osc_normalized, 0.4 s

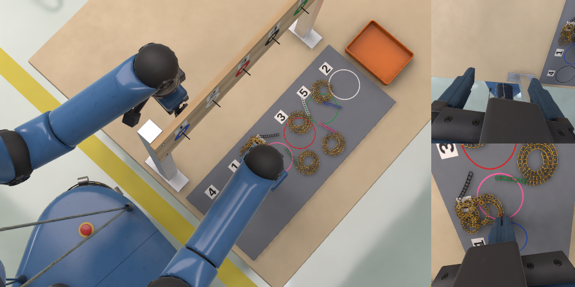R 516 -112 17, 11 1 -99, 10 -100 0, 2. L 445 119 182, 0 0 -100, 0 -100 0, 94. Camera 290 -190 1480, 13 13 -98, 74 -67 0

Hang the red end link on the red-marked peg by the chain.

[0.021, 0.001, 0.157, 0.116, 0.068, -0.103, 0.94, 0.000, 0.000, 0.000, 0.000, 0.000, 0.000, -1.00]
